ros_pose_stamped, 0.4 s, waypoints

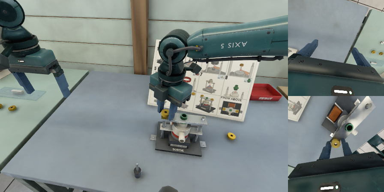R 433 -9 947, 0 0 -100, -63 -78 0, 34. L 402 348 1014, 0 0 -100, 0 100 0, 110. Base. Head 9 39. Camera 114 13 1268, 77 12 -63, 15 -99 0
right_pose: {position: {x: 0.4329, y: -0.0086, z: 0.9471}, orientation: {x: -0.942, y: 0.334, z: -0.001, w: 0.000}}
right_gripper: {position: 0.0337}
left_pose: {position: {x: 0.4016, y: 0.3478, z: 1.0142}, orientation: {x: 0.000, y: 1.000, z: 0.000, w: 0.000}}
left_gripper: {position: 0.1100}
base: {forward: 0.0000, left: 0.0000, turn_left: 0.000}
head: {pan: 0.151, tilt: 0.685}

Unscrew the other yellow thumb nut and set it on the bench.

right_pose: {position: {x: 0.4332, y: -0.0082, z: 0.9480}, orientation: {x: -0.726, y: 0.688, z: 0.002, w: 0.000}}
right_gripper: {position: 0.0000}
left_pose: {position: {x: 0.4015, y: 0.3479, z: 1.0142}, orientation: {x: 0.000, y: 1.000, z: 0.000, w: 0.000}}
